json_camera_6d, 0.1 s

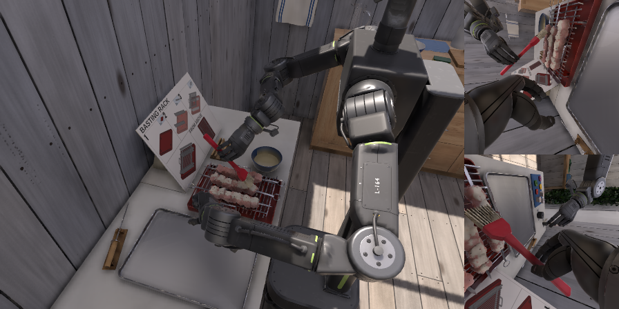R -21 1 935, -69 38 62, -24 69 -69, 13, tips 13 24 105, 18 50 105, 4 50 105, -10 49 102, -23 46 92. L -101 163 810, -68 38 63, -30 64 -70, 38, tips 13 -14 105, 20 -65 105, 6 -65 105, -8 -34 55, -18 -33 50. Base. Camera 858, 1 -73 -68
{"right": {"position": [-0.021, 0.001, 0.935], "rotation": [0.685, 0.622, 0.378, -0.244, 0.685, -0.686], "gripper": 0.013, "thumb": [0.013, 0.024, 0.105], "index": [0.018, 0.050, 0.105], "middle": [0.004, 0.050, 0.105], "ring": [-0.010, 0.049, 0.102], "little": [-0.023, 0.046, 0.092]}, "left": {"position": [-0.101, 0.163, 0.810], "rotation": [0.672, 0.667, 0.322, -0.302, 0.643, -0.704], "gripper": 0.038, "thumb": [0.013, -0.014, 0.105], "index": [0.020, -0.065, 0.105], "middle": [0.006, -0.065, 0.105], "ring": [-0.008, -0.034, 0.055], "little": [-0.018, -0.033, 0.050]}, "base": [0.000, 0.000, 0.000]}

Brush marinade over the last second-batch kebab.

{"right": {"position": [0.022, -0.026, 0.959], "rotation": [0.688, 0.620, 0.377, -0.246, 0.688, -0.683], "gripper": 0.000, "thumb": [0.013, 0.040, 0.099], "index": [0.017, 0.041, 0.102], "middle": [0.004, 0.044, 0.102], "ring": [-0.011, 0.047, 0.101], "little": [-0.023, 0.046, 0.092]}, "left": {"position": [-0.101, 0.163, 0.811], "rotation": [0.672, 0.667, 0.321, -0.301, 0.642, -0.705], "gripper": 0.038, "thumb": [0.013, -0.015, 0.105], "index": [0.020, -0.065, 0.105], "middle": [0.006, -0.065, 0.105], "ring": [-0.008, -0.034, 0.055], "little": [-0.018, -0.033, 0.049]}, "base": [0.000, 0.000, 0.000]}
